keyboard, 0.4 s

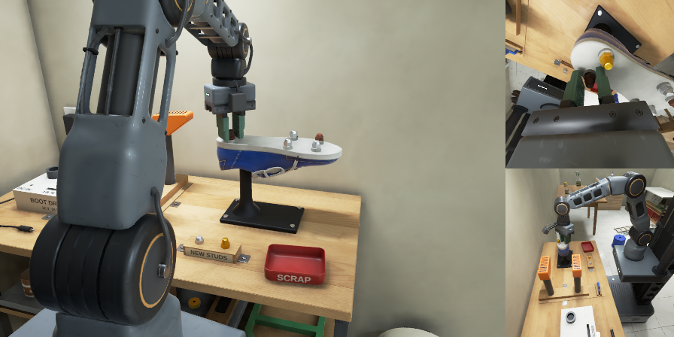R -49 252 805, 0 100 0, 89 0 45, 23. Base. Camera 1203, 0 39 92, 100 1 0

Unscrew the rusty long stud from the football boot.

> e8
